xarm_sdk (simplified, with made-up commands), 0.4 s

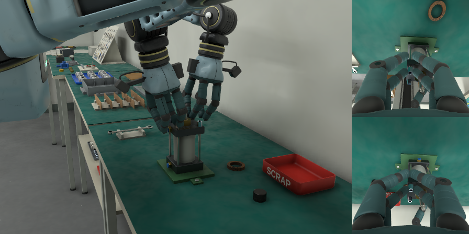R 362 -56 129, 22 1 -98, -5 100 0, 0, tips 18 -7 128, 19 6 127, -19 12 130, -19 -10 130. L 453 -1 129, -23 -1 -97, 4 -100 0, 4, tips 19 10 131, 19 -10 131, -19 -11 132, -19 11 132. Base. Camera 120 -714 359, 35 89 -29, 93 -36 -1
right.set_servo_cartesian([362.4, -55.9, 128.7, -179.8, 12.7, -176.9])
right.set_gripper_position(0)
right.move_thumb(18.5, -7.5, 128.5)
right.move_index(18.6, 5.7, 127.4)
right.move_middle(-18.6, 11.7, 130.4)
right.move_ring(-18.6, -9.7, 129.7)
left.set_servo_cartesian([453.3, -1.0, 129.4, 180.0, 13.2, 2.5])
left.set_gripper_position(29)
left.move_thumb(18.9, 9.9, 131.5)
left.move_index(18.6, -10.1, 131.1)
left.move_middle(-18.6, -11.4, 131.7)
left.move_ring(-18.6, 11.5, 131.7)
base.move(0.0, 0.0, 0.0)

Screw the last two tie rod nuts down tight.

right.set_servo_cartesian([363.3, -50.0, 128.6, -180.1, 13.0, -194.7])
right.move_thumb(18.5, -3.4, 125.3)
right.move_index(18.6, -2.9, 122.0)
right.move_middle(-18.6, -5.9, 121.0)
right.move_ring(-18.6, 4.8, 121.4)
left.set_servo_cartesian([453.3, -7.3, 129.0, 179.9, 12.9, -15.0])
left.set_gripper_position(119)
left.move_thumb(18.9, 15.9, 131.5)
left.move_index(18.6, -15.6, 131.1)
left.move_middle(-18.6, -14.0, 129.5)
left.move_ring(-18.6, 14.1, 129.4)
base.move(0.0, -0.1, 0.0)
